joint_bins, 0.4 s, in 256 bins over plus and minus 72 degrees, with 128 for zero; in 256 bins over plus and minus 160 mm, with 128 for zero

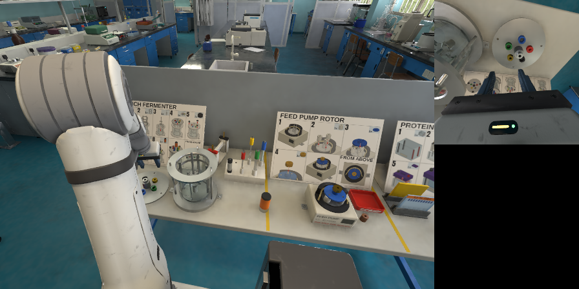R joints 61 16 116 -9 31 22, 293 -458 924, 7 -30 -95, 97 25 -1, 50. Torso joints 412. Base. Head -80 37. Camera -61 64 1458, 14 -78 -60, -98 -17 0

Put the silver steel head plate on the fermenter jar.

123 139 127 125 119 132 116 128 128 128 128 128 128
